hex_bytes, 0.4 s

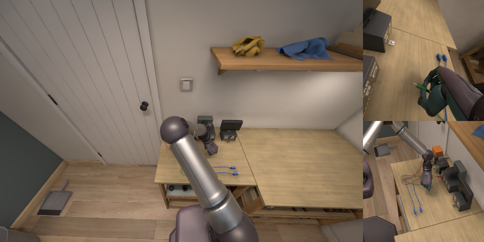R 203 765 492, -11 98 17, 86 18 -48, 0, tips 18 37 105, 19 56 107, 6 44 63, -10 42 56, -22 42 51. Base. Camera 801, 0 69 73, 100 0 0

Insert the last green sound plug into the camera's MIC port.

7D969F8239E97564FCFFF800800800800800800800800800800800800800800800800800800
